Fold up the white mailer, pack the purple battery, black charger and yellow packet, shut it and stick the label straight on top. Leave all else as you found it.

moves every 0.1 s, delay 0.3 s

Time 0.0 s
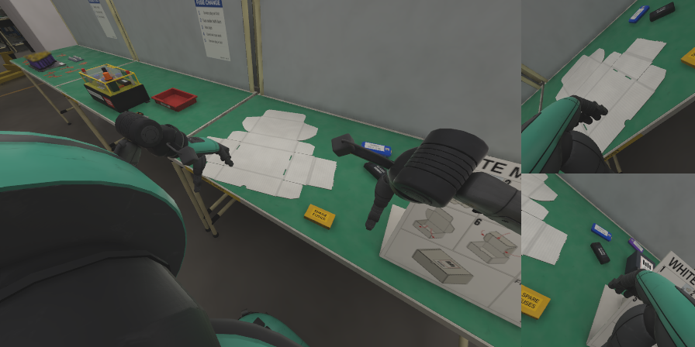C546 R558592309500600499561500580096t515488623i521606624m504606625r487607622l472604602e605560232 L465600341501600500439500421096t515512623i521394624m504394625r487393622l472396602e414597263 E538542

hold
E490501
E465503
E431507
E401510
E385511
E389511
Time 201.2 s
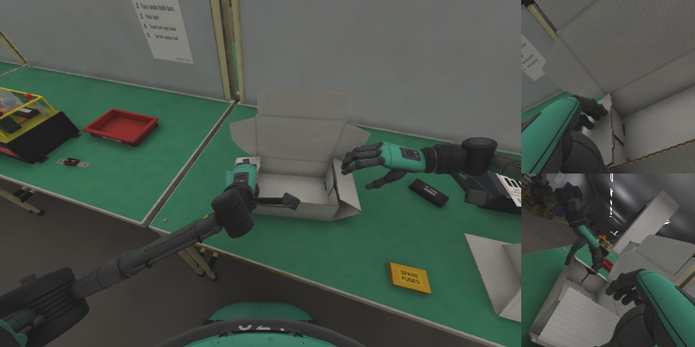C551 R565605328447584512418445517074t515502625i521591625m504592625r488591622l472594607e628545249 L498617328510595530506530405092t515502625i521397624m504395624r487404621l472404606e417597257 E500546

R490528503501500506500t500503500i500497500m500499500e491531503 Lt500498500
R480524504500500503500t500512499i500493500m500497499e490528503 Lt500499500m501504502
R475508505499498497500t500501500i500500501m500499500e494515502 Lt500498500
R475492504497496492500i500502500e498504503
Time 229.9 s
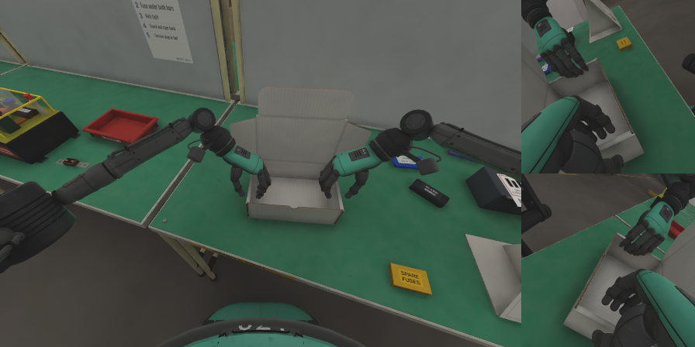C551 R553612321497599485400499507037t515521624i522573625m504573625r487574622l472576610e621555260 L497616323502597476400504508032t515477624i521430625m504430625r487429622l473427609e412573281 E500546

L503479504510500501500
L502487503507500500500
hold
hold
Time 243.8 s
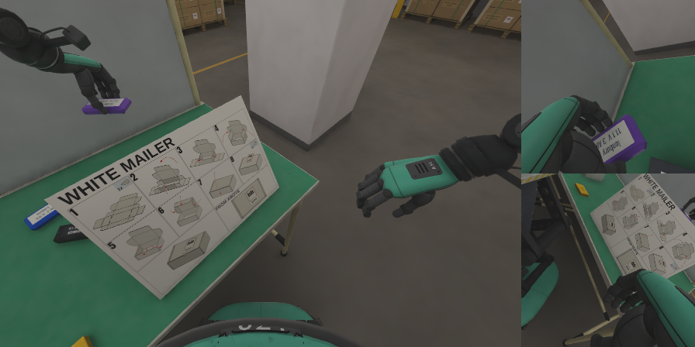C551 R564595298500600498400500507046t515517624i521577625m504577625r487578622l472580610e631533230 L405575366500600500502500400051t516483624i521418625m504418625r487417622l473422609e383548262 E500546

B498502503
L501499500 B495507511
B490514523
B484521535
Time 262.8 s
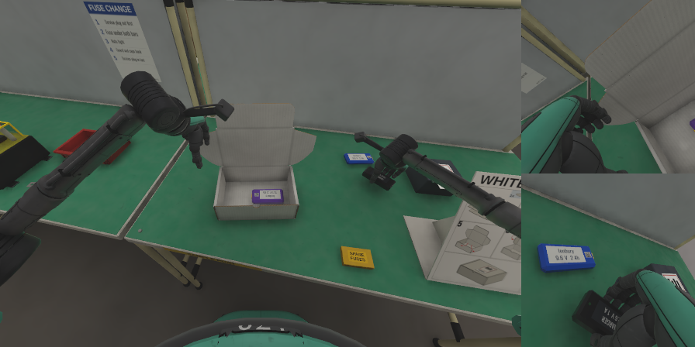C549 R602633362501600500571499570041t516518625i521574625m504574625r487574622l472571609e612573264 L466590342500600500502500400068t515494624i521412625m504412625r488412622l472411609e402576272 E500546

R452482477499494501500
R451485477499494500500
R449488478499493500500t499518496e495503505
R448489479500491500500
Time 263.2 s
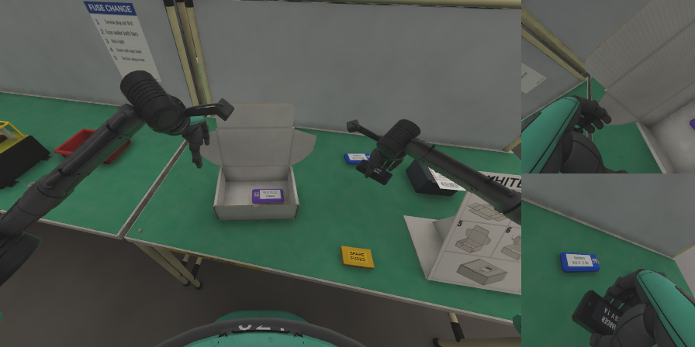C549 R587619354500600501566499575041t516518625i521574625m504574625r487574622l472571609e616569262 L466590342500600500502500400068t515494624i521412625m504412625r488412622l472411609e402576272 E500546

R447492483500489500500
R446495488499488500500
R445498494499486501500
R444501499499484501500
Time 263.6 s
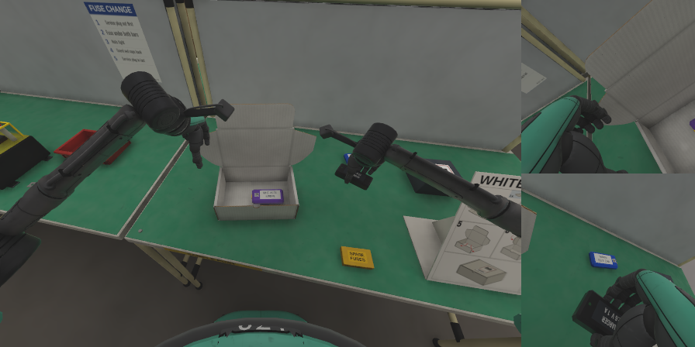C549 R566614345501600501557499582041t516518624i521574625m504574625r487574622l472571609e614571264 L466590342500600500502500400068t515494624i521412625m504412625r488412622l472411609e402576272 E500546

R445504502500483500500e475509520
R445505505500482500500e474507521
R445506506500481501500e473507519
R446506507500481501500e471506518
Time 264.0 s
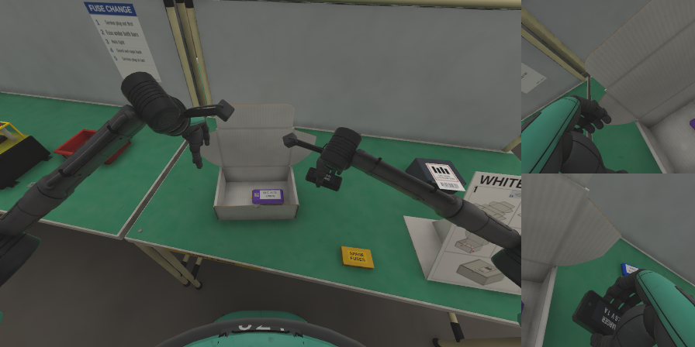C549 R543614343500600500538500593041t516518624i521574625m504574625r487574622l472571609e605576270 L466590342500600500502500400068t515494624i521412625m504412625r488412622l472411609e402576272 E500546

R446505507500481500500e470504517
R449505506500483500500e471503516
R468503503500489501500 L500500499
R489501501
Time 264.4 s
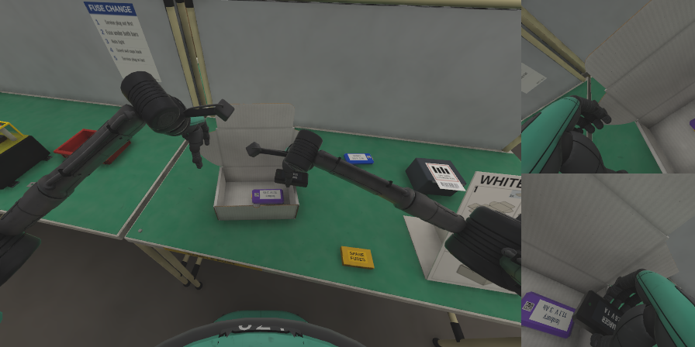C549 R520617345501600500511500599041t516518624i521574625m504574625r487574622l472571609e593579279 L466590342500600500502500400068t515494624i521412625m504412625r488412622l472411609e402576272 E500546

hold
hold
hold
hold
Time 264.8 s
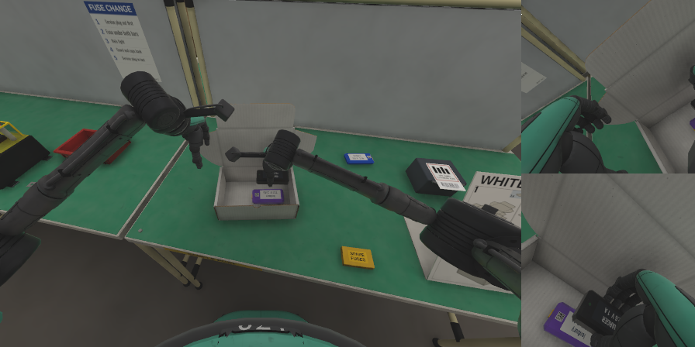C549 R508618346501600500498500600041t516518624i521574625m504574625r487574622l472571609e585580283 L466590342500600500502500400068t515494624i521412625m504412625r488412622l472411609e402576272 E500546

R498519499
R497538499t498518496
R498543498
R500534499
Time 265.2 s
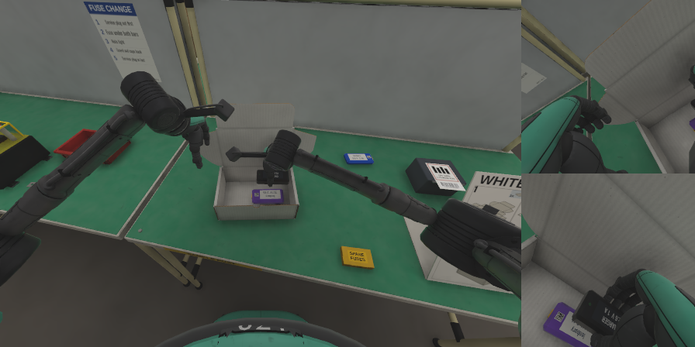C549 R508618347500600500498500600041t516518624i521574625m504574625r487574622l472571609e585580283 L466590342500600500502500400068t515494624i521412625m504412625r488412622l472411609e402576272 E500546

R501526500501500500500
R500519500t499514498i500494499m501496499r500498500
R500510500t500505500i500498500m500499500r500499500
R500503499t500499500i500501500m500501500r500501500l500501500
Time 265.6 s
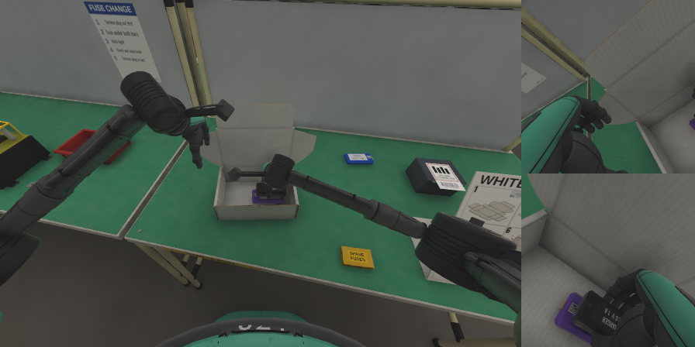C549 R508635346500600500498500600041t515518624i521574625m503574625r487574622l472571609e583585280 L466590342500600500502500400068t515494624i521412625m504412625r488412622l472411609e402576272 E500546

Rt500499500i500502500r500501500l500502500
Rt500498500i500502500m500502500r500502500l500503500
Rt500498500i500502500m500502500r500503500l500503500
Rt500495500i500505500m500506500r500507500l500507500
